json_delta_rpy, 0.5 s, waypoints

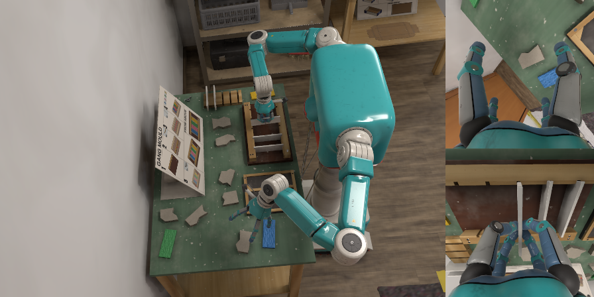R 321 -91 87, -2 4 -100, 67 74 1, 5, tips 0 -8 122, 10 0 122, 0 10 123, -9 0 122. L 399 425 145, 43 18 -89, 4 -98 -18, 126, tips 0 73 123, 73 0 123, 0 -73 123, -73 0 123. Base. Camera 348 1031 1509, 9 -56 -82, -99 -1 -11

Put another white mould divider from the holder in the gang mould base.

{"right": {"position": {"x": -0.1, "y": 0.8, "z": -18.0}, "rotation": {"roll": 0.1, "pitch": 0.1, "yaw": 0.1}, "grip": 0.00, "thumb": {"thumb_x": 0.0, "thumb_y": 23.0, "thumb_z": -17.1}, "index": {"index_x": -31.9, "index_y": 0.0, "index_z": -28.0}, "middle": {"middle_x": 0.0, "middle_y": -36.0, "middle_z": -32.0}, "ring": {"ring_x": 32.3, "ring_y": 0.0, "ring_z": -29.4}}, "left": {"position": {"x": 0.1, "y": 0.0, "z": 0.0}}, "base": {"forward": 0.1, "left": 0.0, "turn_left": 0.0}}
